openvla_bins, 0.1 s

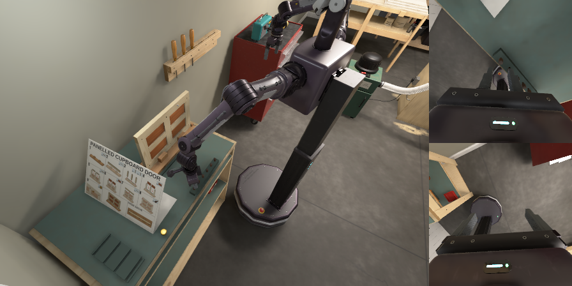R 373 -583 1460, -5 64 76, 70 -52 48, 110. L -97 193 1076, 8 62 78, -25 -75 61, 33. Base. Camera 1050, 5 -64 -76

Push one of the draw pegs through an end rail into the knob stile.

128 128 128 128 128 128 255 128 130 130 128 128 128 76 128 128 128
